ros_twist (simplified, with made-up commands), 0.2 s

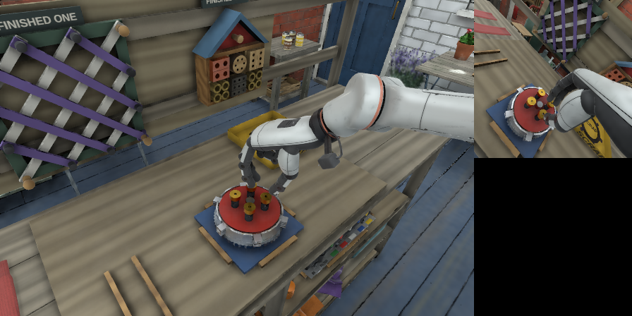R 563 28 154, 9 3 -100, 94 32 10, 30, tips 21 41 176, 34 92 178, 9 92 178, -14 57 94, -30 56 85. Base. Camera 238 390 614, 59 -51 -63, -63 -77 3

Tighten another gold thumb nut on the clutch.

twist: {linear: {x: -0.026, y: -0.005, z: -0.002}, angular: {x: 0.04, y: -0.08, z: 0.83}}
gripper: {position: 0.029}
thumb: {thumb_x: 0.000, thumb_y: 0.000, thumb_z: 0.000}
index: {index_x: 0.000, index_y: 0.000, index_z: 0.000}
middle: {middle_x: 0.000, middle_y: 0.000, middle_z: 0.000}
ring: {ring_x: 0.000, ring_y: 0.000, ring_z: 0.000}
little: {little_x: 0.000, little_y: 0.000, little_z: 0.000}
cmd_vel: {linear: {x: 0.000, y: 0.000}, angular: {z: 0.00}}
